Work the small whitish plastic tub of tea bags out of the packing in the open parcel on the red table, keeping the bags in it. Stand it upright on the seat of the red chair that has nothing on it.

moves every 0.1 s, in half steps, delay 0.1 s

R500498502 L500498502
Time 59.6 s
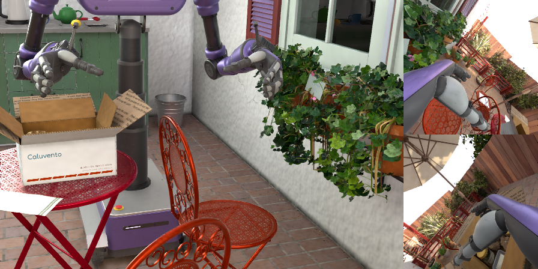C518 R390596699570516430430497429168t526482716i537682718m507683719r478684713l451681680e293627867 L550604755432524431427487567168t526518716i537318718m507317719r478316713l451319680e526629934

E509490
E529466
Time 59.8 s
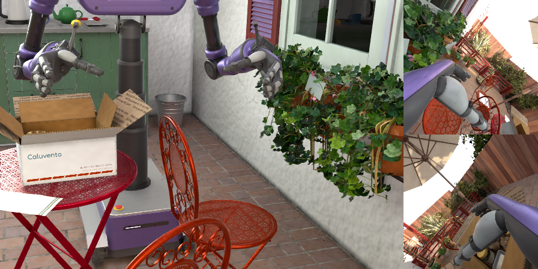C518 R390596699570516430430497429168t526482716i537682718m507683719r478684713l451681680e293627867 L550604755432524431427487567168t526518716i537318718m507317719r478316713l451319680e526629934

E553437
E568419
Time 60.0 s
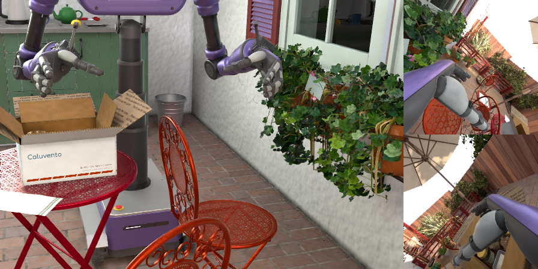C518 R390596699570516430430497429168t526482716i537682718m507683719r478684713l451681680e293627867 L550604755432524431427487567168t526518716i537318718m507317719r478316713l451319680e526629934

E565423
E544448
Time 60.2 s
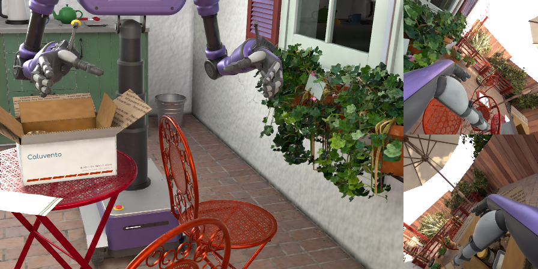C518 R390596699570516430430497429168t526482716i537682718m507683719r478684713l451681680e293627867 L550604755432524431427487567168t526518716i537318718m507317719r478316713l451319680e526629934

hold
hold
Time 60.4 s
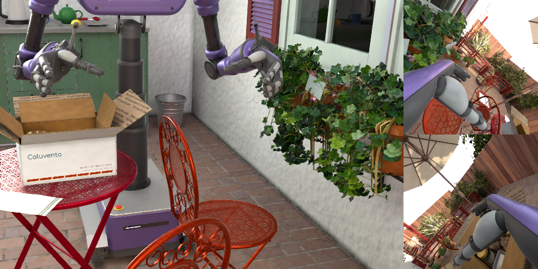C518 R390596699570516430430497429168t526482716i537682718m507683719r478684713l451681680e293627867 L550604755432524431427487567168t526518716i537318718m507317719r478316713l451319680e526629934

hold
hold
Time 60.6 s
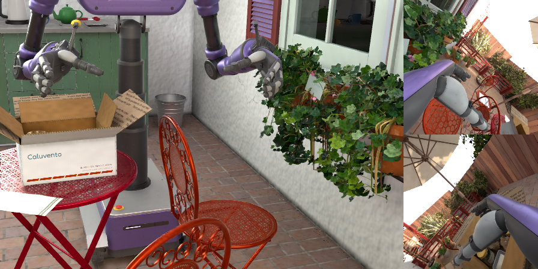C518 R390596699570516430430497429168t526482716i537682718m507683719r478684713l451681680e293627867 L550604755432524431427487567168t526518716i537318718m507317719r478316713l451319680e526629934

hold
hold
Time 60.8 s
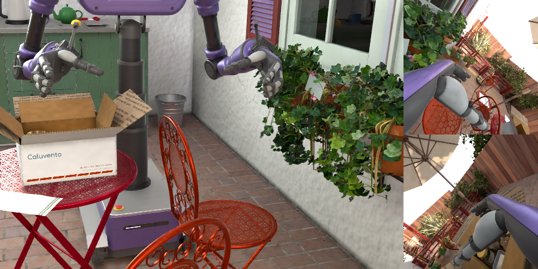C518 R390596699570516430430497429168t526482716i537682718m507683719r478684713l451681680e293627867 L550604755432524431427487567168t526518716i537318718m507317719r478316713l451319680e526629934

hold
Li501500500r500503500
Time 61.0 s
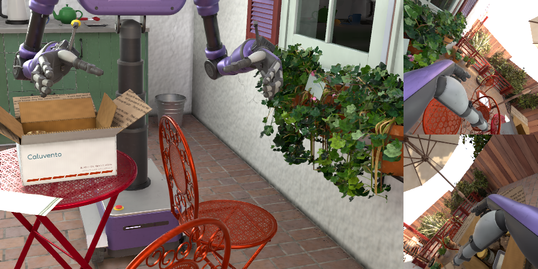C518 R390596699570516430430497429168t526482716i537682718m507683719r478684713l451681680e293627867 L550604755432524431427487567168t526518716i537318718m507317719r478316713l451319680e526629934

Li502500500m501500500r500534500l501514507
Li504500500m503500500r501589476l506562509
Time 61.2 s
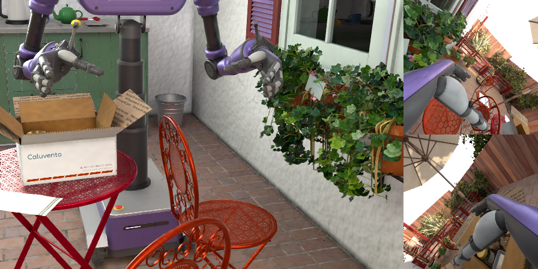C518 R390596699570516430430497429168t526482716i537682718m507683719r478684713l451681680e293627867 L550604755432524431427487567168t526518716i538318718m507317719r478328714l451323682e526629934

Lm504500500r504604424l512604474
Lr504564411l511589424
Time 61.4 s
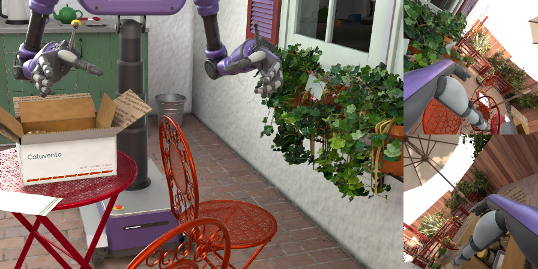C518 R390596699570516430430497429168t526482716i537682718m507683719r478684713l451681680e293627867 L550604755432524431427487567168t526519716i540318718m509317719r478391698l455368692e526629934

Lr502518444l506540425
Lr501501484l500503457
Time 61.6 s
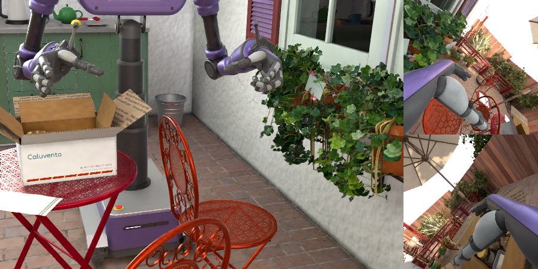C518 R390596699570516430430497429168t526482716i537682718m507683719r478684713l451681680e293627867 L550604755432524431427487567168t526519716i541318718m511317719r482430624l463435619e526629934

Lr501500496l501498490
R497496503 L496498501t500496501i500507501m500504500r500499493l501498494
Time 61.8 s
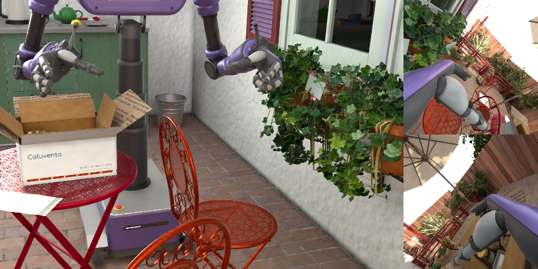C518 R390596699570516430430497429168t526482716i537682718m507683719r478684713l451681680e293627867 L550604755432524431427487567168t526519716i541318718m511317719r483431622l463433608e526629934

R487484502 L481494494t500488502i500515501m500512500
R472466501 L463488485t500488501i501514500m500512500
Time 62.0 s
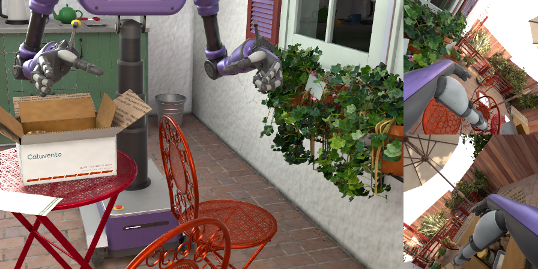C518 R389595699570516430430497429168t526481716i537682718m507683719r478684713l451681680e292626867 L548604754432524431427487567162t526513718i541327720m511323719r482430617l463432605e526630933

R458448498e455492446 L441480475t500487500i501511500m500512500e496510463
R446438498e439484437 L426476470t500490500i500512500m500512500e505508461
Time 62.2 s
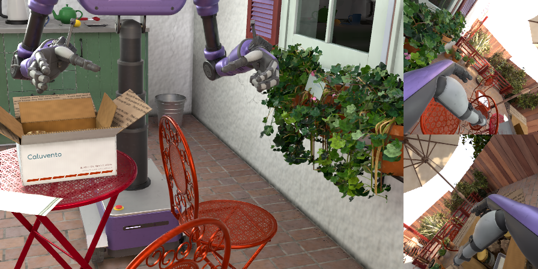C518 R385590699570516430430498429168t526481716i537682718m507683719r478684713l451681680e288625865 L542602751432523431427487567145t527504718i542335719m511331719r482430616l463432604e524630931

R430434495e425474441 L414474466499504496500t500488500i500513500m500512500e502510450
R415440494e415464452 L407472462499508491500t500488500i500511500m500512500e526506443
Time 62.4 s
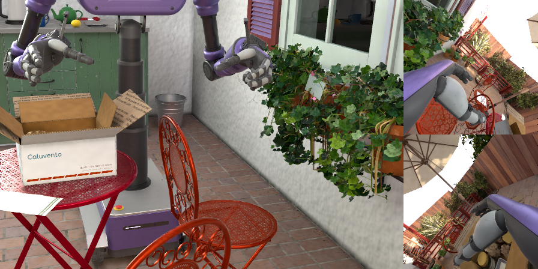C518 R378583699570517430430498429168t526481716i537682718m507683719r478684713l451681680e279622861 L534600748432524431427488568129t527497718i541345719m511340719r482430616l463432604e523631929

R401456492e412452474 L407470457499516485500t500489500i500512500m500512500e557500433
R395474491e417448495 L412472459500522477500t500490500i500512500m500512500e570498418
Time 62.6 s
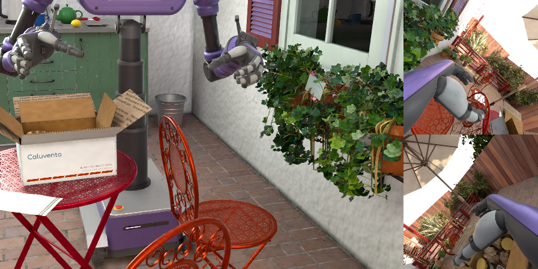C518 R368578698571517431431499428168t526481716i537682718m507683719r478684713l451681680e267615859 L523597743430528434430492571113t527489718i541352719m511347719r482430616l463432604e527631924

R396488494e431450510 L420472462501526473500t500490500i500512500m500512500
R400496495e450458517 L422474463501526473500t500490500i500512500m500512500
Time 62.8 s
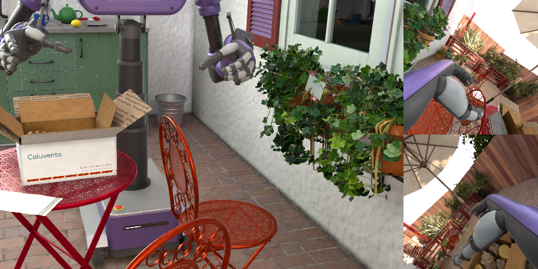C518 R357576697572517432432498427168t526481716i537682718m507683719r478684713l451681680e256606862 L514595739428535441436498577099t527483718i541360719m511355719r482430616l463432604e533631916

R411500495e471472516 L422474463499526472500t500490500i500512500m500512500
R424502495e484484509 L420476462499528472500t500490500i500512500m500512500
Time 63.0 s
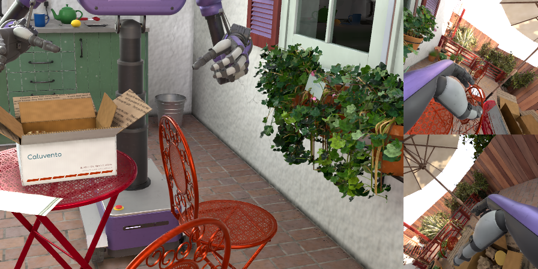C518 R348576696572517433432498427168t526481716i537682718m507683719r478684713l451681680e249600866 L505593735426543448444504583084t527476718i541368720m511364719r482430616l463432604e539630907

R442502497e496496499 L420478462499528472500t500490500i500512500m500512500
R458502498e503506491 L420478462499526472500t500490500i500512500m500512500
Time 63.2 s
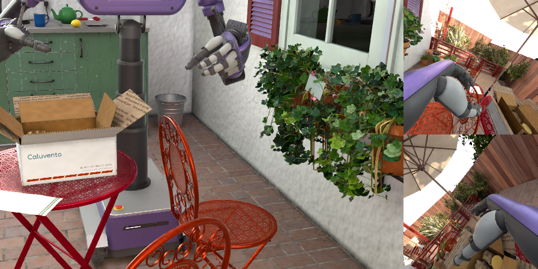C518 R342576696572517432432498427168t526481716i537682718m507683719r478684713l451681680e246596869 L496591731426551455453510588070t527470718i541376720m511372719r482430616l463432604e545628896

R477502500 L420478462499526472500t500490500i500512500m500512500
L418478461499526472500t500489500i500513500m500512500
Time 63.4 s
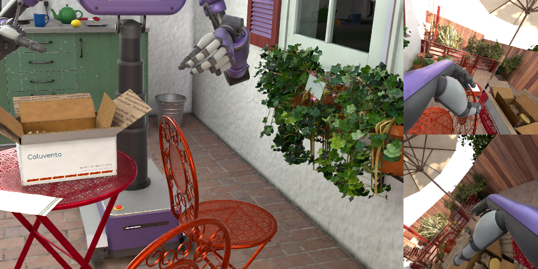C518 R339576695571516431431497428168t526481716i537682718m507683719r478684713l451681680e246595871 L488590727428558462463514592055t527463718i542384720m511380719r482430616l463432604e549625884

L418482461499524472500t500489500i500507500m500512500
L418482461496524473500t500488500i500506500m500511500
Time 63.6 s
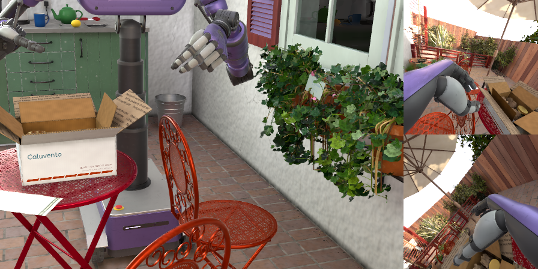C518 R339576695570517431430497429168t526481716i537682718m507683719r478684713l451681680e247596871 L479589723431566469474517595040t527456718i542392720m511388719r482430616l463432604e551621871

L416482463496526473500t500488500m500505500
L414484462498526474500t500493500i500501500m500501500
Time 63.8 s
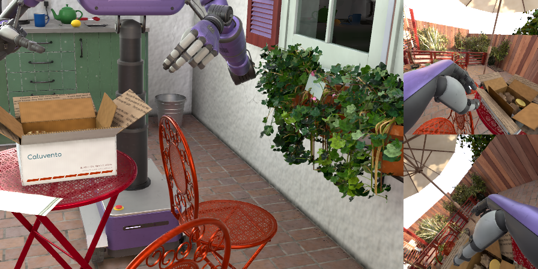C518 R339576695570516430430497429168t526481716i537682718m507683719r478684713l451681680e248597871 L470588719436573476485520597028t527448718i542394720m511393719r482430616l463432604e552617859

L414486460498524474500t500492497i499505498m500505498r500499497l500500499
L414488460496524473500t499497500i500501500m500502500r500500499l501500500
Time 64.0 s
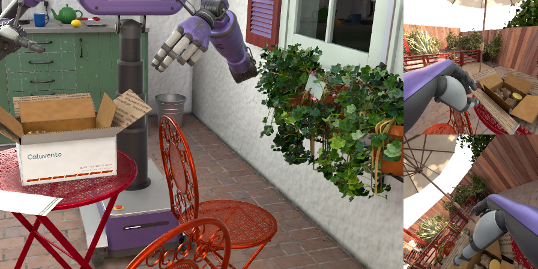C518 R339576695570516430429497429168t526481716i537682718m507683719r478684713l451681680e248597871 L461587715442579482497520598023t527444717i541395719m511394719r482430616l463431604e551611846

L414488462496524473500t500494499i500503499m500503499r500500499l500500499
L411490463496524473500t501485496i499507498m500505497r500499496l500499496
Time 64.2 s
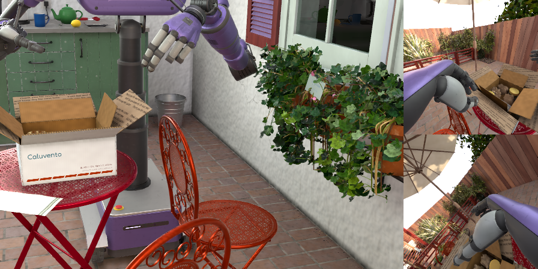C518 R339576695570516430429497429168t526481716i537682718m507683719r478684713l451681680e248597871 L452587711449585487508520598019t526441717i541396719m511396719r482430615l463432604e549604834

L411492463496524473500t500500501i500499500m500499500r500500501l500500501
L411494463496524473500t499505502m500497502r500500502
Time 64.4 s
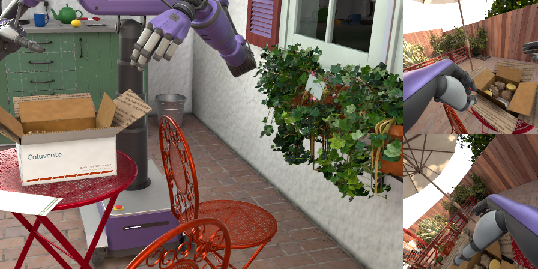C518 R339576695569516430429497429168t526481716i537682718m507683719r478684713l451681680e248597871 L443587707457590492520518596008t527433715i541400718m511399717r483429613l462431602e545597823

L411494463496524475500
L411496463496524475500
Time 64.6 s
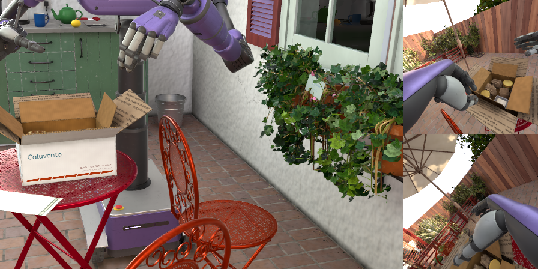C518 R339576695569516430429497429168t526481716i537682718m507683719r478684713l451681680e248597871 L435587703466594496531515594019t526440718i541396719m511395719r483430616l462432604e539589813

L411498463496524475500
L410500465495522477500
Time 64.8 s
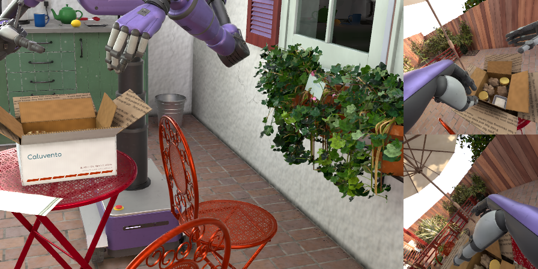C518 R339576695569516430429497429168t526481716i537682718m507683719r478684713l451681680e248597871 L426587699476597499542511590019t526441718i541395719m511395719r483430616l462432604e532581804

L416500469494520479500e452416435
L421502471494520479500e475396437
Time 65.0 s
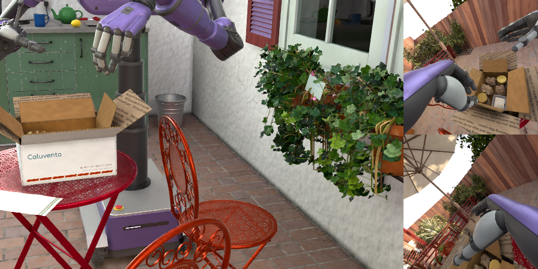C518 R339576695569516430429497429168t526481716i537682718m507683719r478684713l451681680e248597871 L417588695486599502551506586019t526441718i541395719m511395719r483430616l462432604e525571796

L422502467493518483500e476384439
L416506467493516485500e463382447
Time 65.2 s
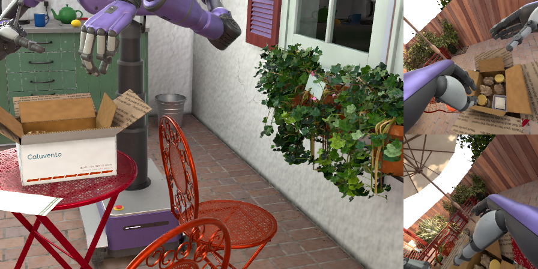C518 R339576695570516430429497429168t526481716i537682718m507683719r478684713l451681680e248597871 L409589691495600503558501582019t526441718i541395719m511395719r483430616l462432604e522557788

L420506468492512491500e460398461
L431502472e463422472
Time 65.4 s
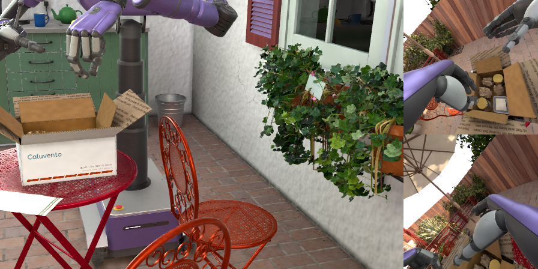C518 R339576695569516430429497429168t526481716i537682718m507683719r478684713l451681680e248597871 L400591688502600503562497578020t526441718i541395719m511395719r483430616l462432604e515543783

L451502477492500506500e474448483
L463502483e486466491
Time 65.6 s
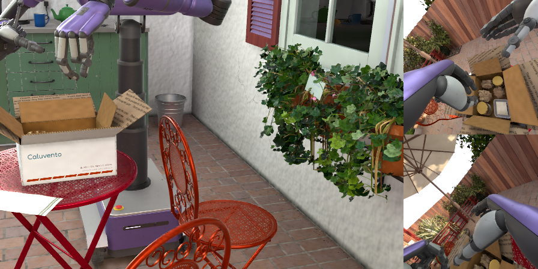C518 R339576695570516430429497429168t526481716i537682718m507683719r478684713l451681680e248597871 L395591685503600502563496578020t526441718i541395719m511395719r483430616l462432604e511535780

R499498504 L477500492e498482495
L490498499496498507500e502502501
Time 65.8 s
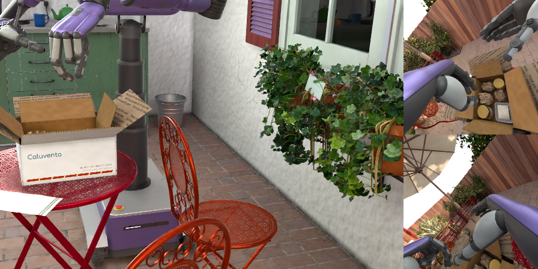C518 R339576695570516430430497429168t526481716i537682718m507683719r478684713l451681680e248597871 L392592683502600501563498578020t526441718i541395719m511395719r483430616l462432604e510531780

hold
hold
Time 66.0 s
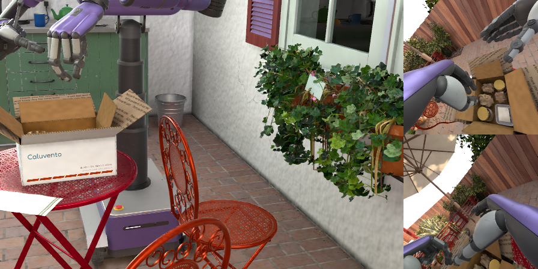C518 R339576695570516430430497429168t526481716i537682718m507683719r478684713l451681680e248597871 L392592683501600500562499578020t526441718i541395719m511395719r483430616l462432604e511531780

hold
hold
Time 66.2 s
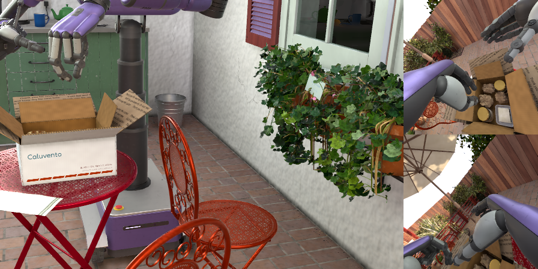C518 R339576695570516430430497429168t526481716i537682718m507683719r478684713l451681680e248597871 L392592683500600500562500578020t526441718i541395719m511395719r483430616l462432604e512532780

L499496504
R498498506 L498494506
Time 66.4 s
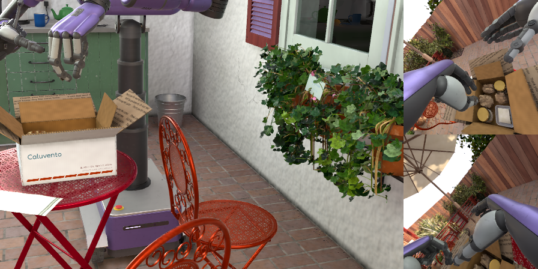C518 R339576695570516430430497429168t526481716i537682718m507683719r478684713l451681680e248597871 L392592683500600500562500578020t526441718i541395719m511395719r483430616l462432604e512532780

hold
hold
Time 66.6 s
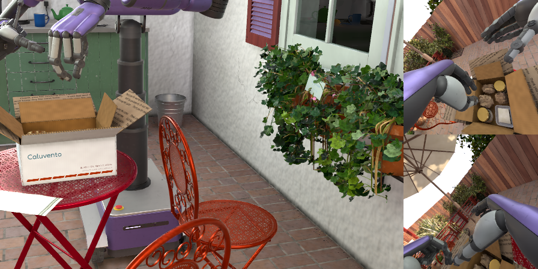C518 R338576695570516430430497429168t526481716i537682718m507683719r478684713l451681680e248597872 L391591683500600499562501578020t526441718i541395719m511395719r483430616l462432604e512532780

L499498504
hold
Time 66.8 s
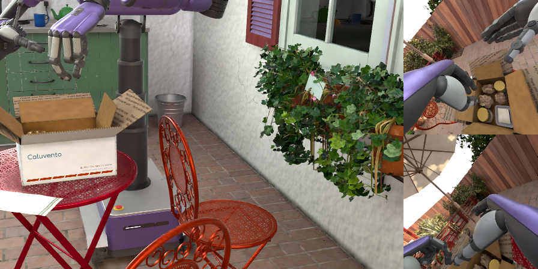C518 R338576695570516430430497429168t526481716i537682718m507683719r478684713l451681680e248597872 L391591683500600499562500578020t526441718i541395719m511395719r483430616l462432604e512532780

L499500504
L498518506e496502501
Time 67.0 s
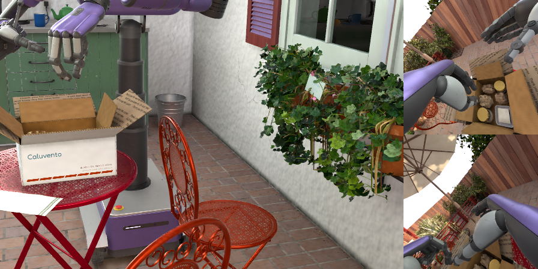C518 R338576695570516430430497429168t526481716i537682718m507683719r478684713l451681680e248597872 L391591683500600500562500578020t526441718i541395719m511395719r483430616l462432604e512532780

L497540508500502500500e499492497
L497564508e501490498
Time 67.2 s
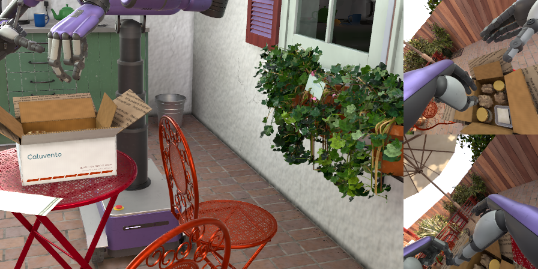C518 R338576696570516430430497429168t526481716i537682718m507683719r478684713l451681680e248597872 L391596684500600500563500578020t526441718i541395719m511395719r483430616l462432604e512530780

L497578508e496512501
L497590509e491544508
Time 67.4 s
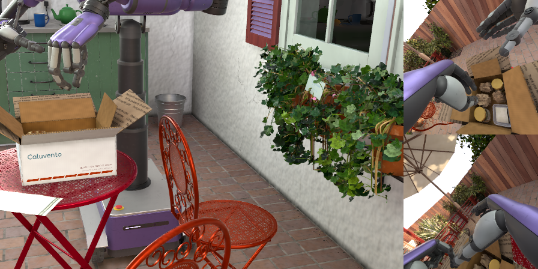C518 R338576695570516430430497429168t526481716i537682718m507683719r478684713l451681680e248597872 L390604685501600500563500578020t526441718i541395719m511395719r483430616l462432604e513530780

L496596511499502502500e488562511
L496596511e485564512
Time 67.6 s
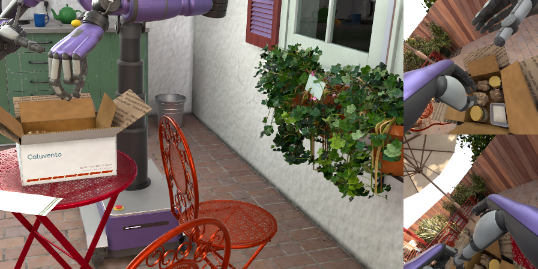C518 R338576695570516430430497429168t526481716i537682718m507683719r478684713l451681680e248597872 L390612685500600500563500577020t526441718i541395719m511395719r483430616l462432604e512532780

L495590509e483560513
L496580505
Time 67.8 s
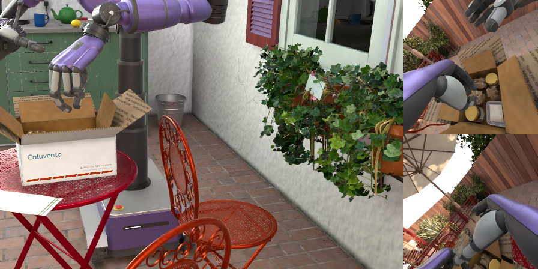C518 R338576695570516430430497429168t526481716i537682718m507683719r478684713l451681680e248597872 L389624686500600500564499577020t526441718i541395719m511395719r483430616l462432604e511540782

L495568502e476558515
L496556499e474554514
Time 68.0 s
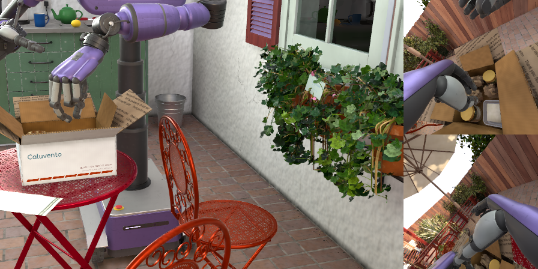C518 R338576695570516430430497429168t526481716i537682718m507683719r478684713l451681680e248597872 L389632686500600500564500577020t526441718i541395719m511395719r483430616l462432604e509545783

L496546499
L497530497
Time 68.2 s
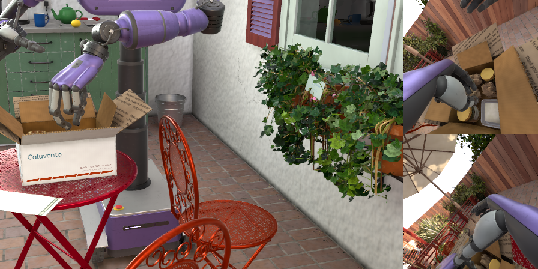C518 R338576695570516430430497429168t526481716i537682718m507683719r478684713l451681680e248597872 L389638685500600501564499577020t526441718i541395719m511395719r483430616l462432604e507549784

R499498504 L499518497
hold
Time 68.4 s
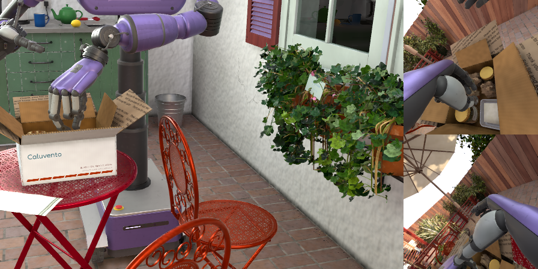C518 R338576695570516430430497429168t526481716i537682718m507683719r478684713l451681680e248597872 L388640684500600500564500577020t526441718i541395719m511395719r483430616l462432604e506550784

hold
hold
